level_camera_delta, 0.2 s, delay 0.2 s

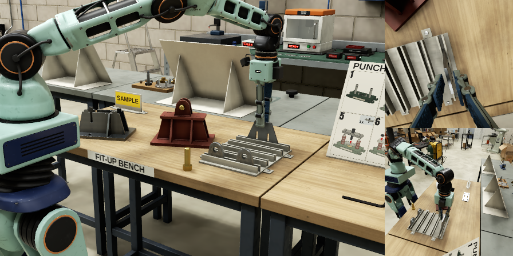R 216 378 1331, 0 100 -1, 56 1 83, 22. Base. Camera 470, 0 29 96, 100 -1 0

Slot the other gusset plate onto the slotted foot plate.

R500510500500500500500 B500500500
